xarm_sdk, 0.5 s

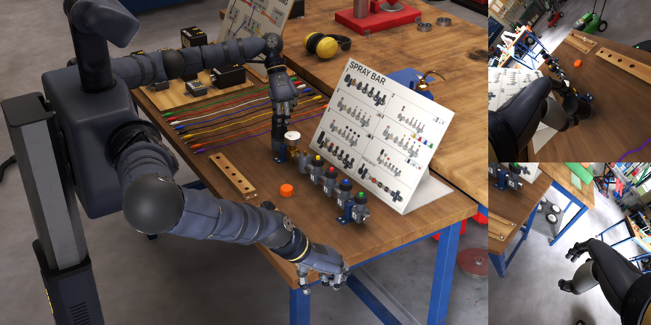R 338 -467 981, 1 1 -100, 98 -18 0, 48, tips 15 15 125, 24 78 125, 6 78 126, -10 40 66, -21 39 59. L 614 206 978, 0 0 -100, 18 98 0, 39, tips 16 -20 124, 24 -74 125, 6 -74 125, -10 -43 56, -22 -42 51. Base. Camera -231 -1348 1985, 35 76 -55, 89 -45 -5
right.set_servo_cartesian([337.8, -467.1, 981.4, 179.7, -0.3, 79.7])
right.set_gripper_position(424)
right.move_thumb(15.2, 15.3, 124.7)
right.move_index(23.7, 78.1, 125.4)
right.move_middle(6.4, 78.3, 125.6)
right.move_ring(-9.6, 40.3, 65.7)
right.move_little(-21.0, 39.4, 59.3)
left.set_servo_cartesian([613.6, 206.1, 977.6, -179.8, 0.2, 169.4])
left.set_gripper_position(345)
left.move_thumb(15.6, -20.1, 124.1)
left.move_index(24.1, -74.3, 125.3)
left.move_middle(6.2, -73.8, 125.5)
left.move_ring(-10.2, -43.2, 55.6)
left.move_little(-21.8, -41.9, 50.5)
base.move(0.0, 0.0, 0.0)

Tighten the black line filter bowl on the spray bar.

right.set_servo_cartesian([337.3, -467.2, 981.7, 179.7, -0.4, 79.7])
right.set_gripper_position(421)
right.move_thumb(14.9, 15.7, 124.9)
right.move_index(23.6, 77.4, 125.4)
right.move_ring(-9.7, 40.5, 65.7)
right.move_little(-20.7, 39.4, 59.3)
left.set_servo_cartesian([612.8, 205.9, 978.5, -180.3, 0.0, 165.9])
left.set_gripper_position(394)
left.move_thumb(15.7, -17.3, 124.6)
left.move_index(24.2, -77.9, 125.5)
left.move_middle(6.2, -77.2, 125.6)
left.move_ring(-10.6, -42.8, 55.2)
left.move_little(-21.4, -41.8, 50.5)
